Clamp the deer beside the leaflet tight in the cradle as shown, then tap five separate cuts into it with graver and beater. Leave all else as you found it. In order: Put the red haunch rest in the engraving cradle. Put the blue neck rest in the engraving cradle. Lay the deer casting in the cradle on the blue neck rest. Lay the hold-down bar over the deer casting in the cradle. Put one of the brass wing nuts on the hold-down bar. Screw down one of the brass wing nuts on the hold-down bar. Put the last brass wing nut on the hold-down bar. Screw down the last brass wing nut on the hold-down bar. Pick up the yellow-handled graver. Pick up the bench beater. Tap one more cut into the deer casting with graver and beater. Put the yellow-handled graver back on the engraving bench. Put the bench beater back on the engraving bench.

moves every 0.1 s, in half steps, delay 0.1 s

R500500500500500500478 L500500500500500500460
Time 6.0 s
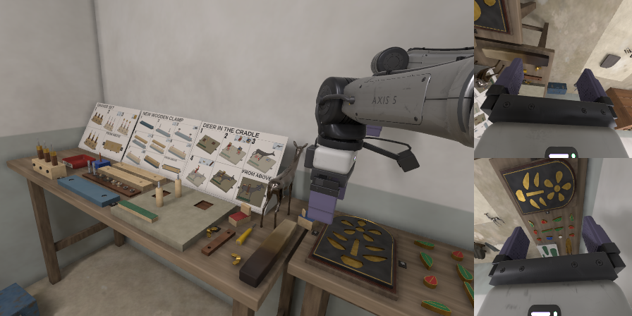C518 R599530422500600500554500584094e676475395 L544551348500600500447500415094e553490269

R503500488 L513496495500500500460
R511500469500502500500 L531490489500502500460
R522500440500504500500 L558482480500504500464
R531498417498508500500 L581476474500506500500
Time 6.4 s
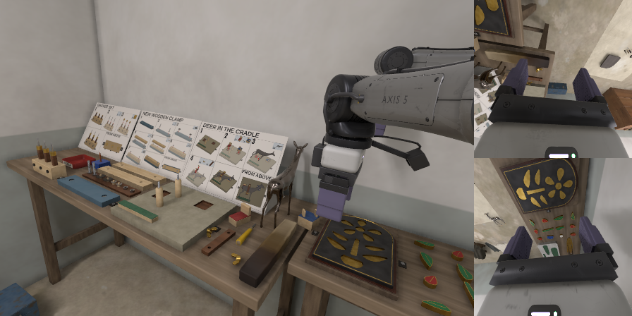C518 R601530416500600500555500584074e679476392 L550549346500600500445500416071e556491266

R541496402498512500500 L598474468500508500500
R549496397498514500500 L606476465500512500500
R553496397500514500500 L604478465500512500500e540512468
R557496399500514500500 L600484468498510500500e539510474
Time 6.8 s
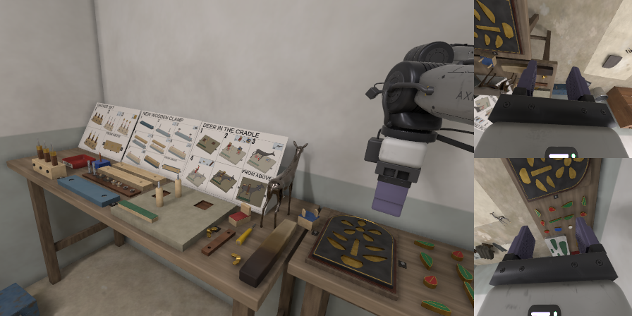C518 R611529395500600500562500578072e691475380 L571544339500600500439500421053e564494258

R561496402500514500500 L581490474498506500500e534506480
R565494402500512500500 L560494482500504498500
R562494406500508500500 L533496489
R560494412500506500500 L515498496
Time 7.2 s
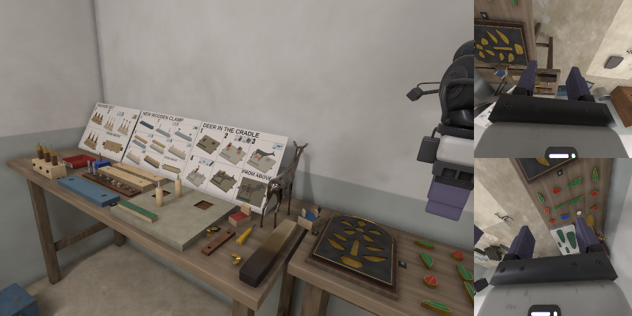C518 R623528374500600500569500573072e704470365 L584542335500600500437500423053e570495254

R550496429
R538496448
R521498470
hold
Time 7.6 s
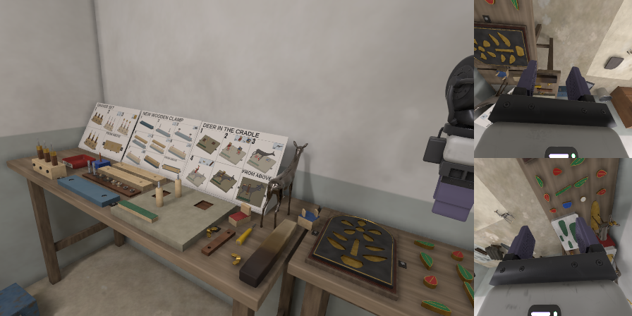C518 R632527362500600500570500572072e712465357 L585542335500600500437500423053e571495254

R500500498
hold
hold
B501500498
B505500494
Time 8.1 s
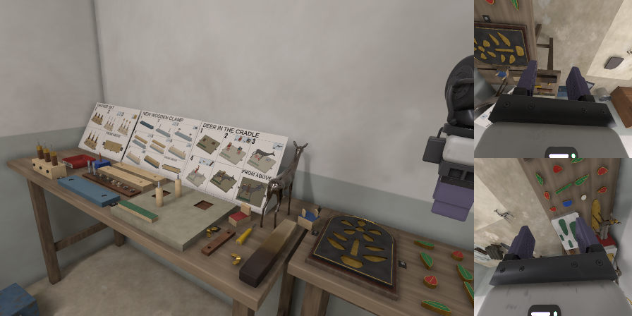C518 R632527362500600500570500572072e712464357 L585542335500600500437500423053e570495255

B512500488
B518500482
B524500476
B529501470
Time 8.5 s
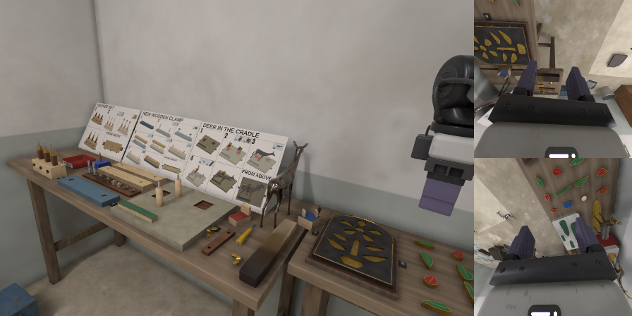C518 R630527365500600500573500568072e709464356 L581542340500600500433500426053e563495261

B535502465
B541503460
B547505454
B551507450
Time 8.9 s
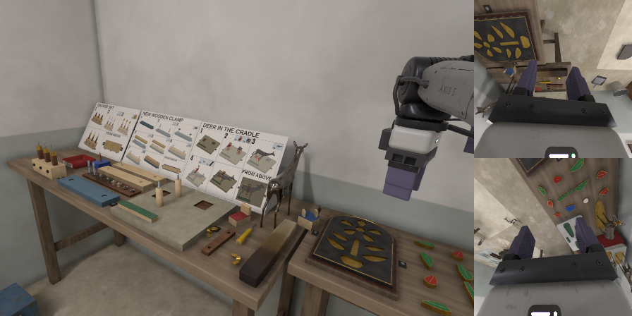C518 R624527372500600500581500559072e702464353 L572542353500600500425500434053e545495276

B556509446
B560512442
B564515439
B566519437
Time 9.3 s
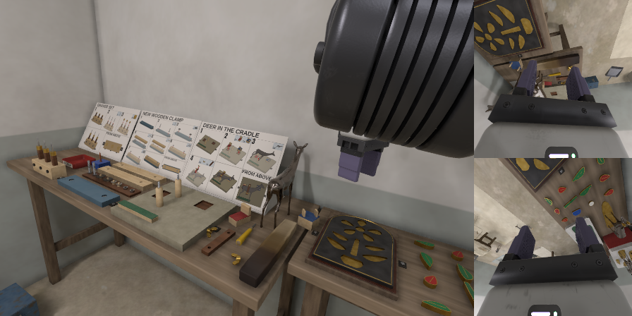C518 R613527380499600500589501545072e687464349 L559542370500600500415500447053e520495299

B567524435
B568527433
B569530432
B568535432
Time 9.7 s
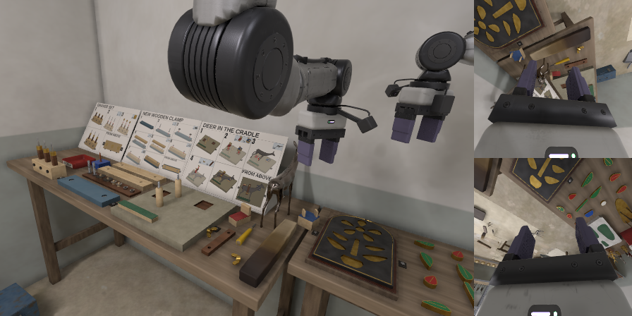C518 R597527390500600500597500525072e665464344 L542542392500600500406500467053e492495327

B565539432
B563541432
B559542434
B555543436
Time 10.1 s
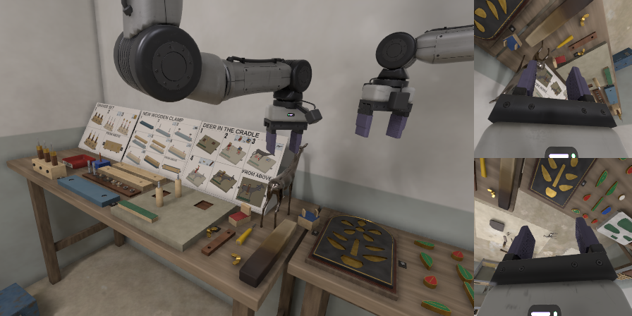C518 R582527396499600500600500508072e639464339 L529542407500600500401500484053e465495356

B550544438
B545544441
B540543445
B535541449
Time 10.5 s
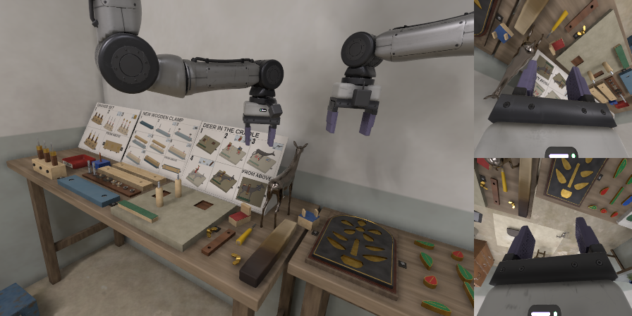C518 R566527400499600500600501490072e612464334 L515542420500600500400500501053e444495380

B531538453
B526534457
R502500500 B521531462
B517527468
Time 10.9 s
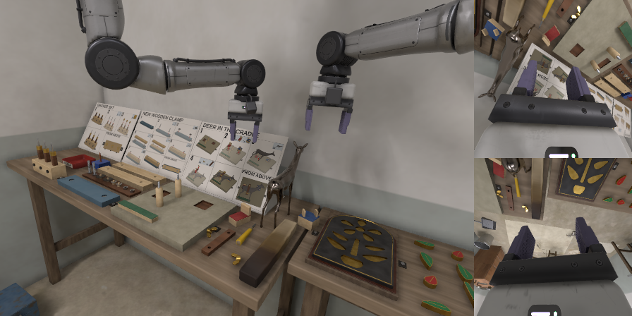C518 R554527402500600500597500478072e592464330 L507542428500600500401500514053e431495398

B514522474
B510517479
B507512485
B504507492
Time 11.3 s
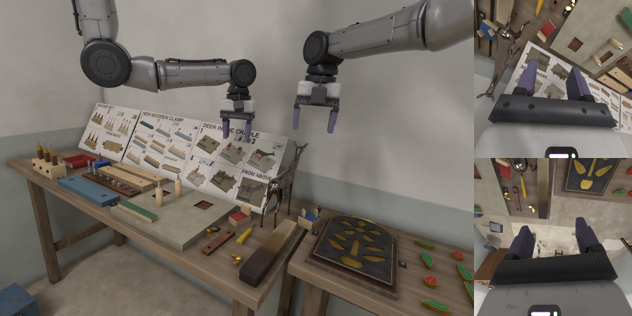C518 R548527402500600500596500471072e581464329 L502542432500600500402500521053e425495407

hold
hold
hold
hold
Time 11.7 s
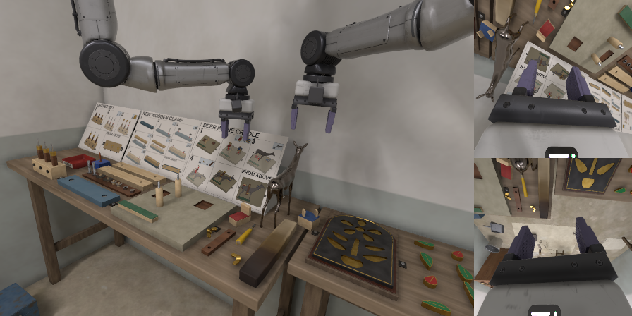C518 R548527402500600500596500471072e580464328 L502542432500600500402500521053e424495407

hold
R500502500 L500502500
R500510500e500512500 L500510500e500512500
R500526500e500526500 L500526500e500526500
R500540500e500540500 L500540500e500538500
